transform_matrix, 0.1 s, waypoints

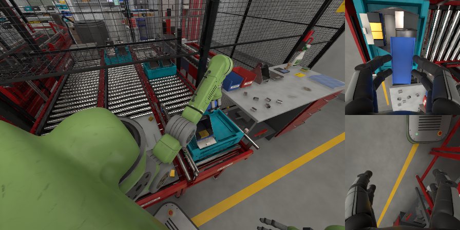R 355 -292 97, 0 0 -100, 0 100 0, 126, tips 18 -74 147, 18 74 147, -18 74 147, -18 -74 147. L 615 247 327, 17 6 -98, 43 90 13, 44, tips 18 29 146, 18 -31 146, -18 -31 146, -18 29 146. Base. Head 43 46. Camera 93 54 773, 51 48 -72, 68 -73 0
right matrix: -1.000 0.000 -0.002 0.355 0.000 1.000 0.000 -0.292 0.002 0.000 -1.000 0.097; gripper: 0.126; thumb: 0.018 -0.074 0.147; index: 0.018 0.074 0.147; middle: -0.018 0.074 0.147; ring: -0.018 -0.074 0.147
left matrix: -0.888 0.426 0.175 0.615 0.441 0.896 0.056 0.247 -0.133 0.126 -0.983 0.327; gripper: 0.044; thumb: 0.018 0.029 0.146; index: 0.018 -0.031 0.146; middle: -0.018 -0.031 0.146; ring: -0.018 0.029 0.146
base: 0.000 0.000 0.000
head: 0.750 0.799

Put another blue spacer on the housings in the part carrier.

right matrix: -1.000 0.000 -0.001 0.354 0.000 1.000 0.001 -0.292 0.001 0.001 -1.000 0.097
left matrix: -0.889 0.440 0.129 0.543 0.450 0.890 0.065 0.190 -0.086 0.116 -0.990 0.264; gripper: 0.030; thumb: 0.018 0.018 0.144; index: 0.018 -0.016 0.143; middle: -0.018 -0.017 0.143; ring: -0.018 0.017 0.143
base: 0.000 0.001 0.000
head: 0.747 0.799
